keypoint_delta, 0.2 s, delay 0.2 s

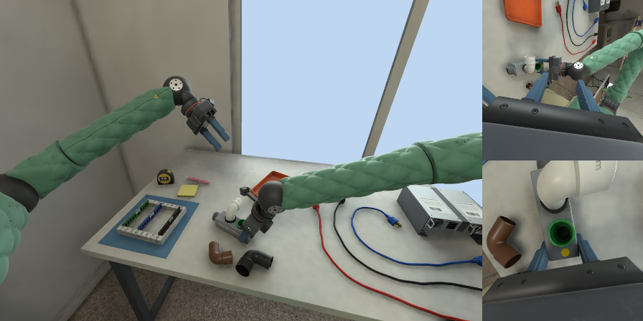R 18 551 483, -34 91 22, 55 0 84, 50. L -62 268 593, 65 67 -35, 46 -72 -52, 54. Camera 573, 0 49 87, 100 0 0

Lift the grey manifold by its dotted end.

R500490500506500508495500491 L502502499
